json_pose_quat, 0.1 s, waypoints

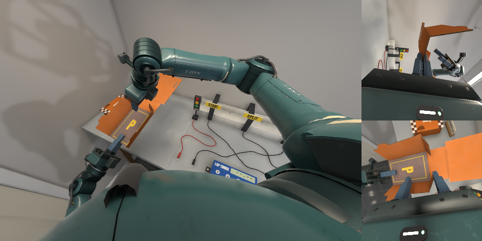R 486 1 290, 40 24 -88, 68 -72 11, 55. L 444 113 163, 63 -74 26, -17 19 97, 1. Base. Camera 103 -26 588, 62 -22 -75, -33 -94 0
{"right": {"position": [0.486, 0.001, 0.290], "rotation": [0.036, -0.896, -0.372, -0.241], "gripper": 0.055}, "left": {"position": [0.444, 0.113, 0.163], "rotation": [0.743, 0.574, 0.207, 0.277], "gripper": 0.001}, "base": [0.000, 0.000, 0.000]}

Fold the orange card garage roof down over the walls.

{"right": {"position": [0.487, -0.007, 0.297], "rotation": [0.071, -0.902, -0.346, -0.248]}, "left": {"position": [0.443, 0.113, 0.163], "rotation": [0.743, 0.573, 0.207, 0.277], "gripper": 0.000}}
